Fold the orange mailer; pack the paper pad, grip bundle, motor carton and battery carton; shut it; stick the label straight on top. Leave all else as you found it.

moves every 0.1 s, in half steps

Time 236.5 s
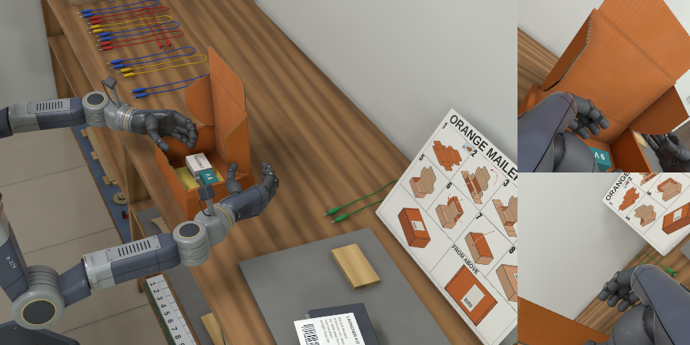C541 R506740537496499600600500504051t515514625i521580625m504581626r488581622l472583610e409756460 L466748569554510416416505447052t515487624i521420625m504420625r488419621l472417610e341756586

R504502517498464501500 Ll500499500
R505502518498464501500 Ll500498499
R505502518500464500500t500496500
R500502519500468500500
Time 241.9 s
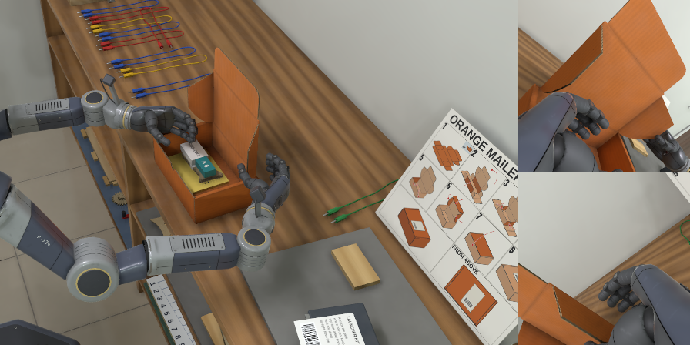C541 R510740542455500589589499545052t515513624i521581625m504580626r488581622l472582610e435740463 L466747573557506418418505443052t515487624i521420625m504420625r488419621l473417609e340757583

R501500531500488500500 L499528498480496499500
R499502532500488500500 L498532497478496500500
R496500531500490500500 L498534497
R491502527498494501500 L498534497478498500500l498501501
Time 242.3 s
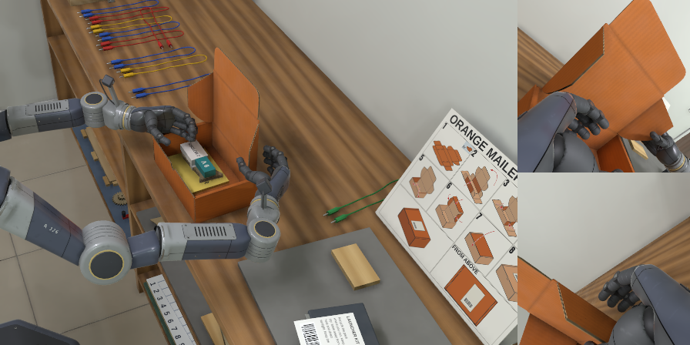C541 R509740547448500585585499552052t515513624i521581625m504580626r488581622l472582610e440733469 L466747574558505419418505442052t515487624i521420625m504420625r488419621l474416609e340757582

R490502525498496501500 Ll497501501
R489502524
R484502520 Ll496501500
R479502516500502500500 Ll496501500
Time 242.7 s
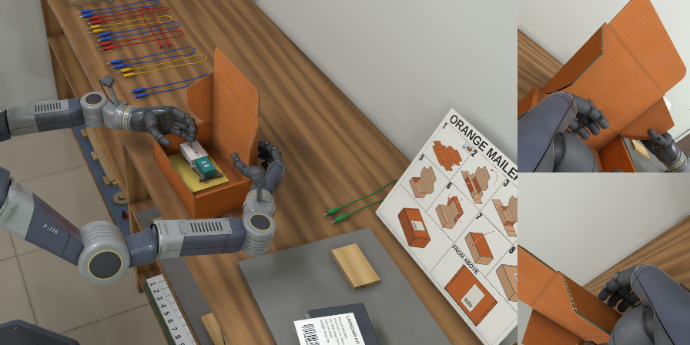C541 R506740551447500585585500553052t515513624i521581625m504580626r488581622l472582610e439735470 L466748574558506419419506442052t515487624i521420625m504420625r488419621l474417609e340757582

hold
R498500504 Ll496501500
hold
R500502504 Ll496500500
R503502501
R510502482500506500500
